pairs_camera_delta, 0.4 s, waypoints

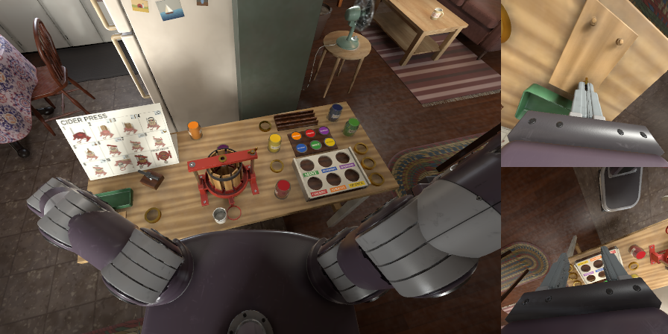R 432 118 611, 0 50 87, -100 0 -1, 60. L -606 222 951, -1 50 87, -82 49 -29, 3. Base. Camera 967, 0 -50 -87

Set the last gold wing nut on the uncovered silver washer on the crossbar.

R: position x=+0 y=+0 z=+0 | L: position x=+0 y=-11 z=-18 rotation rx=-0.4 ry=+0.5 rz=+0.1 grip=-3 | base forward=+0 left=+0 turn_left=-0.1
